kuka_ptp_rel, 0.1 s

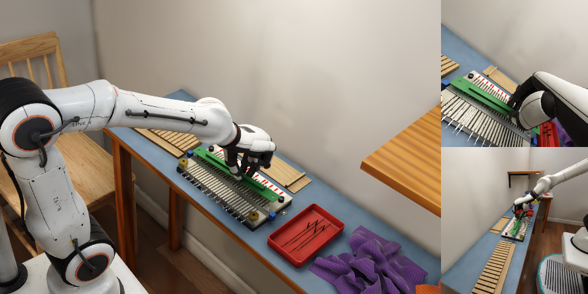R joints 1 -16 133 1 24 -18, 538 22 79, 9 -3 -100, 99 9 9, 6, tips 21 52 176, 33 79 178, 9 80 177, -14 60 80, -31 60 73. Torso joints 339. Base. Camera -182 -648 936, 53 57 -62, 77 -63 8

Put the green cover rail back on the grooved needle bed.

PTP_REL {A1 -0.08, A2 -0.20, A3 0.13, A4 -0.18, A5 0.08, A6 0.19}
GRIP(0.0)
